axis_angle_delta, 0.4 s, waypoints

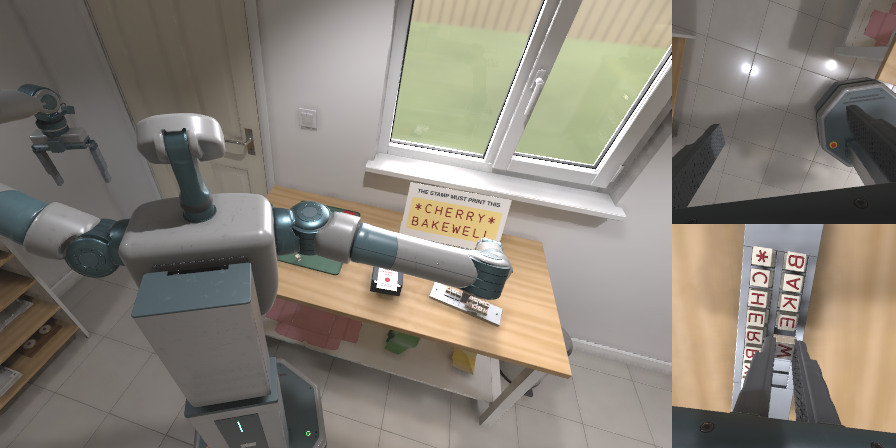R 108 -828 67, 0 0 -100, -79 62 0, 18. L 474 439 457, 0 0 -100, 0 -100 0, 128. Base. Camera -543 -174 1112, 72 -16 -67, -18 -98 4

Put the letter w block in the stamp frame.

right position: 0.0 0.0 -2.0; gripper: 0.0
left position: 0.0 0.1 0.0; rotation: -0.81 -0.54 -0.23 0.1
base: 0.0 0.0 0.1
